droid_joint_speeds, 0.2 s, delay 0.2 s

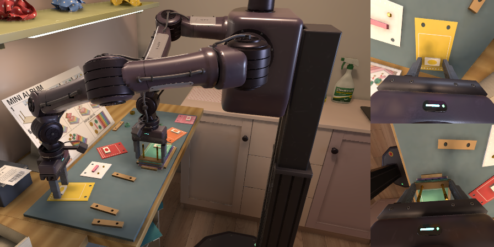R joints 94 -5 -116 93 -63 3 -81, 369 78 51, 0 0 -100, 100 -2 0, 85. L joints 87 30 -117 58 -64 12 136, 595 278 26, 0 0 -100, -25 97 0, 54. Torso joints 790. Base. Camera 68 868 615, 20 -87 -46, -97 -23 2

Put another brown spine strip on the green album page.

[0.00, -0.01, 0.00, 0.00, 0.00, 0.00, 0.00, 0.13, 0.00, 0.00, 0.00, 0.00, 0.00, 0.00, 0.00, 0.75, 0.000, 0.000, 0.000, 0.00]
